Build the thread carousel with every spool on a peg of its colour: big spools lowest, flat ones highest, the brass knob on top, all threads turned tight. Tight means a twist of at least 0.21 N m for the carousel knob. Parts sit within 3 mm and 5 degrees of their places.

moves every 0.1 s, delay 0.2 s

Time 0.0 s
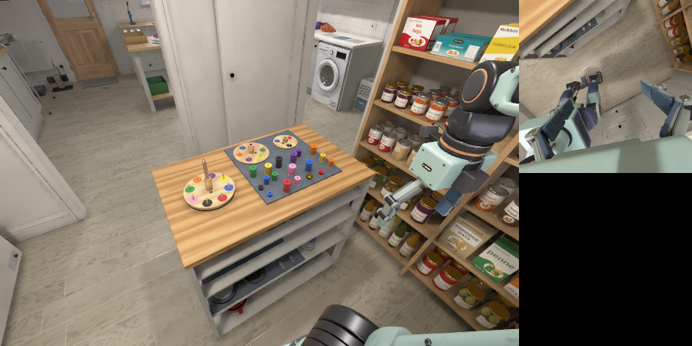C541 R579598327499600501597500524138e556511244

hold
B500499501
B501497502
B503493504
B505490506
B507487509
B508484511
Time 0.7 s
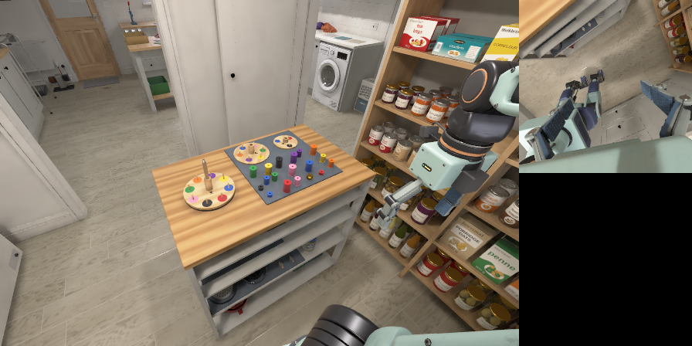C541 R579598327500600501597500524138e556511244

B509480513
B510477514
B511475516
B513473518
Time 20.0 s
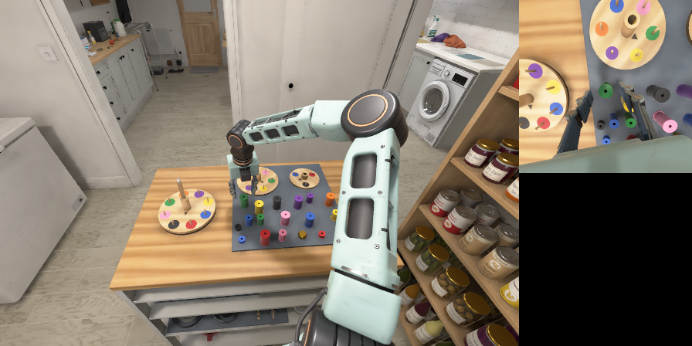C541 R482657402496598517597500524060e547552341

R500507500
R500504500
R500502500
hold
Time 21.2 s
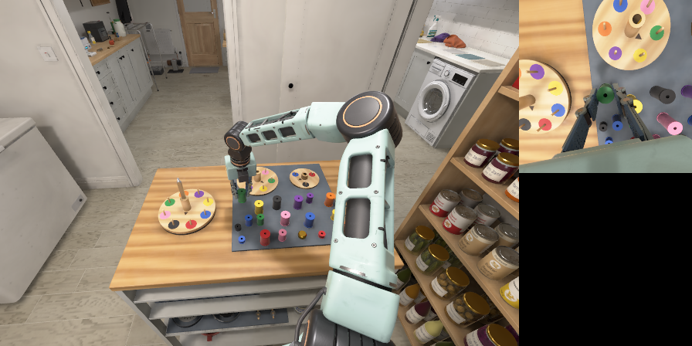C541 R478652403496598517597500524032e543551341

R452493512
R452494512
R454495511
R466497507e474516506
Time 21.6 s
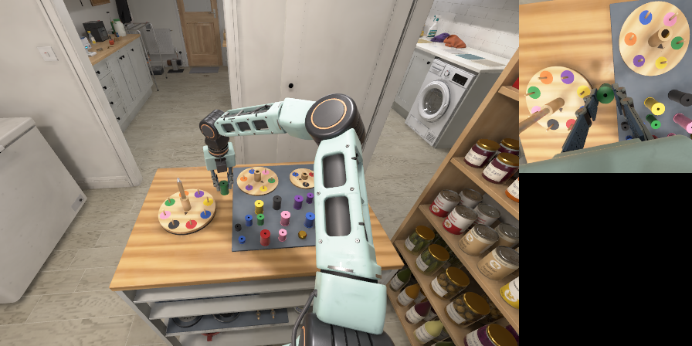C541 R458648407496599516597500524032e526556346

R479498504e489519507
R485498503e498526509
R483499501501498500500e499543513
R485499502501499500500e501560513
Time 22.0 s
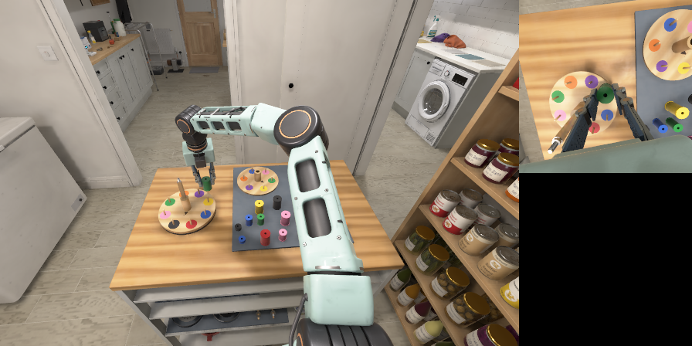C541 R445647410496599516597500524032e518565350

R494499504501502501500e502547508
R501500503
hold
hold
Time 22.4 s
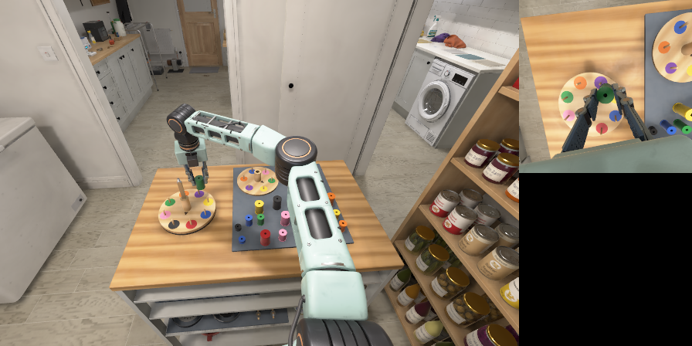C541 R440646411495598517597501524032e519583353

hold
hold
R500500498
R501501497e502495500
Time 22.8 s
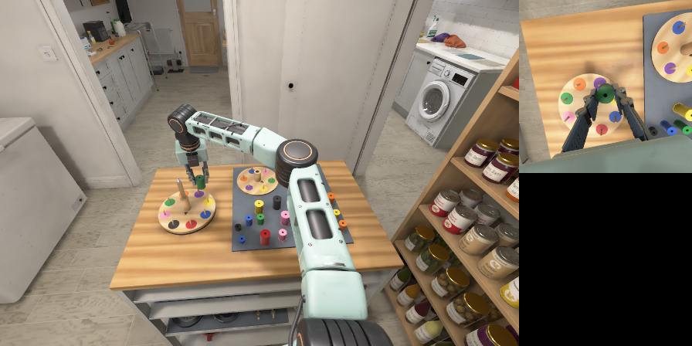C541 R440646411495598517597501524032e519583353

R501501497
hold
hold
hold
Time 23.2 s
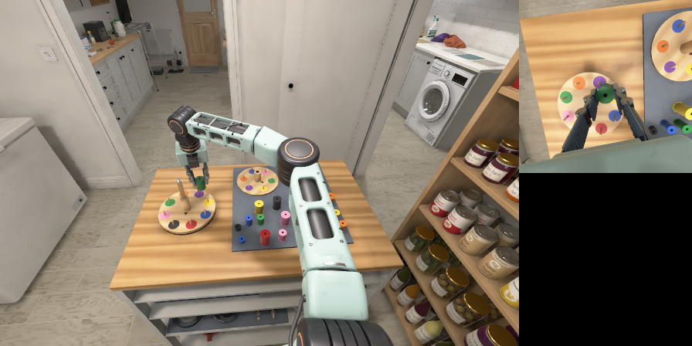C541 R441647410495598517597501524032e520582353

hold
Re500494499
hold
hold
hold
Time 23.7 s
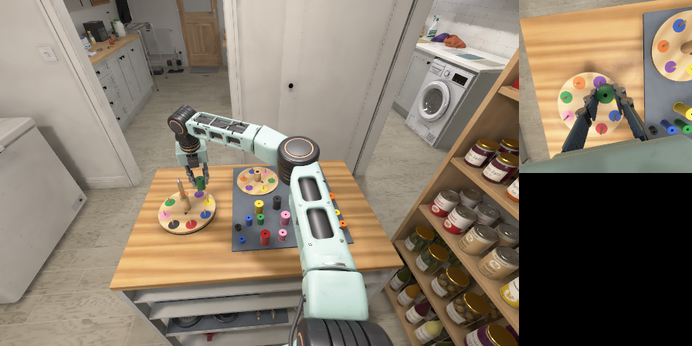C541 R440647410495598517597501524032e519580353

hold
Re499493499
hold
R500499500
hold
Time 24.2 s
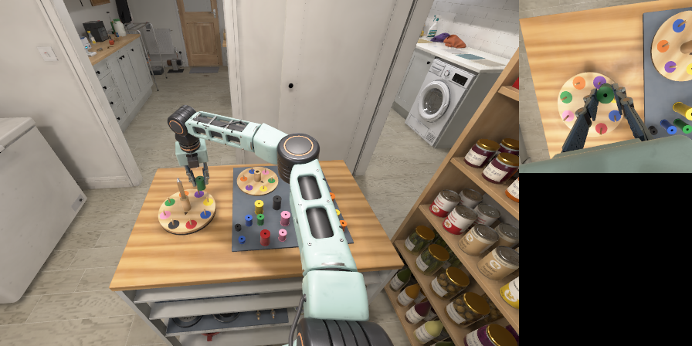C541 R440647410495598517597501524032e519578353

hold
hold
Re499495499
hold
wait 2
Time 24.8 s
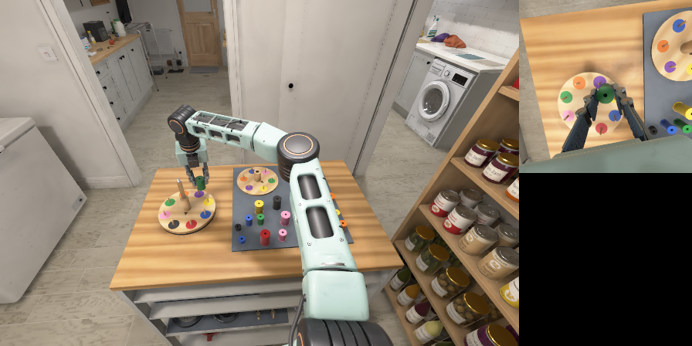C541 R441646410495598517597500524032e519577352

hold
Re500495499
hold
hold
hold
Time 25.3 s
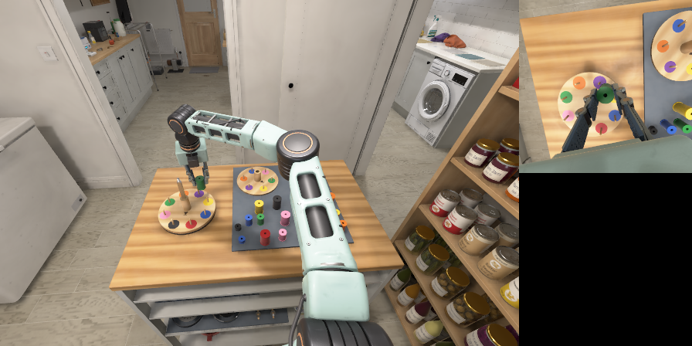C541 R440647410495598517597501524032e519576352

hold
R501500501
R502500501 B500500502
R504500502 B500500503
R505500502500501500500 B500500505
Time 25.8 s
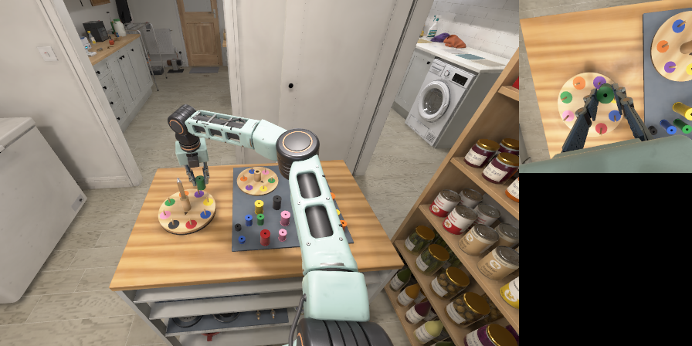C541 R441647410495598517597501524032e519576352

R506500503 B500500506
R507500504500502500500 B500500507
R509500505 B500500507
R511500506500502499500 B500500509
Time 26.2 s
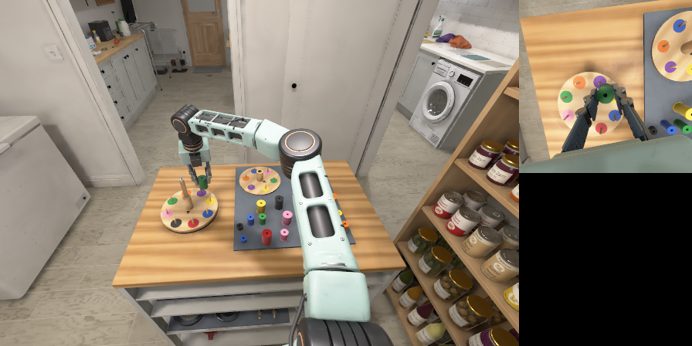C541 R443647412495598517597501522032e521576352

R512500506500502500500 B500500510
R512500506500502500500 B500500512
R514500506500502500500 B500500513
R515500507500503500500 B500500514
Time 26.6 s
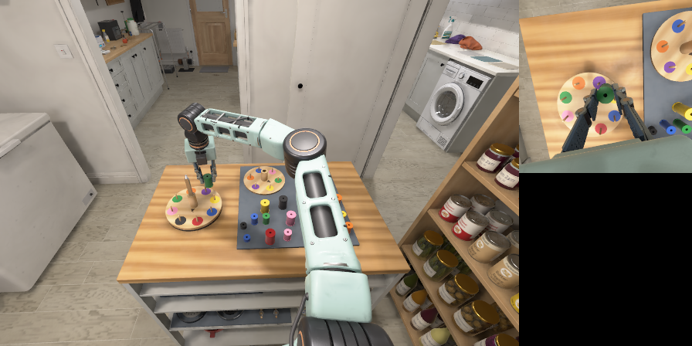C541 R448647414496598517598501520032e524575352

R516500508500503500500 B500500514
R518500508500503500500 B500500516
R519500508500504500500 B500500516
R519500508500504500500 B500500518
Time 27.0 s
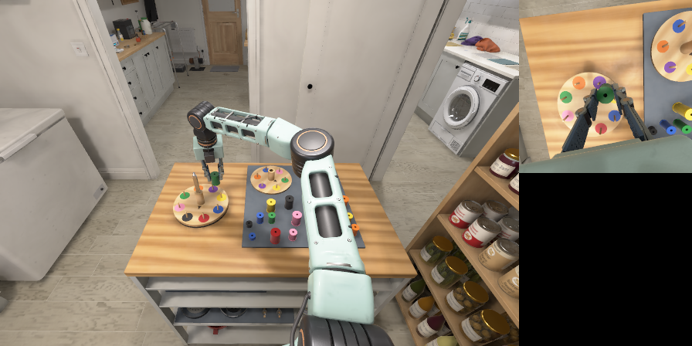C541 R456647418497598517599501515032e528575352

R520500508500504499500 B500500518
R522500508500504499500 B500500519
R523500508500504500500 B500500520
R524500508500504500500 B500500521
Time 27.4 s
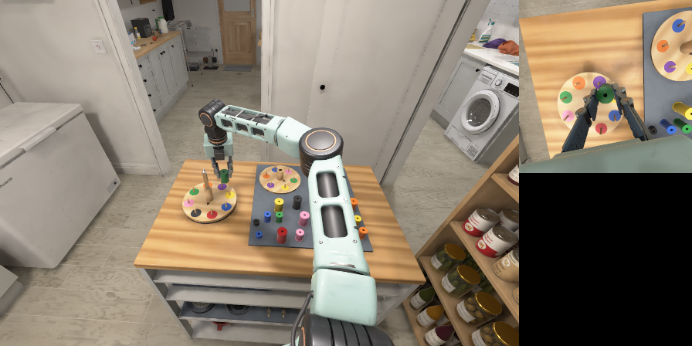C541 R465647421498598517600500509032e533575352

R525500508500504500500 B500500521
R525500508500504500500 B500500522
R526500508500504500500 B500500523
R527500508500505500500e514502498 B500500523
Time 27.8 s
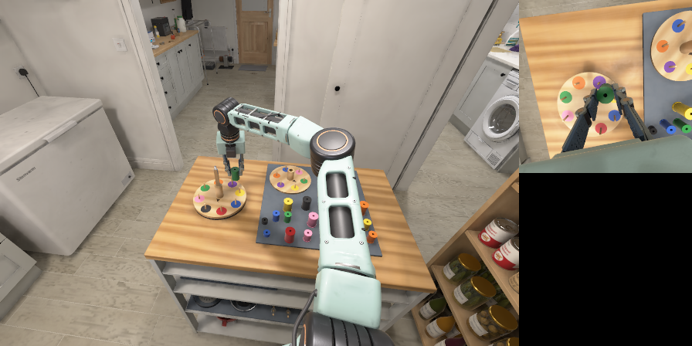C541 R476647425499598518600500503032e539574351

R528500507500505500500e516503497 B500500523
R528500506500505500500 B500500524
R528500506500505500500 B500500524
R529499506500505499500 B500500524
